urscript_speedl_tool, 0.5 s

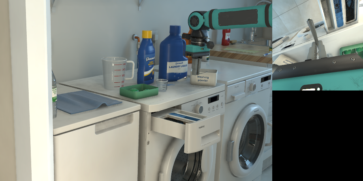R 270 331 1777, -3 100 1, -75 -2 -66, 8. Camera 1294, 1 23 97, 100 -3 0

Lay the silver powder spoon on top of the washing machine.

speedl(in_tool([-0.192, -0.067, 0.130, 0.04, -0.63, 0.12]), a=5)
rq_move(254)
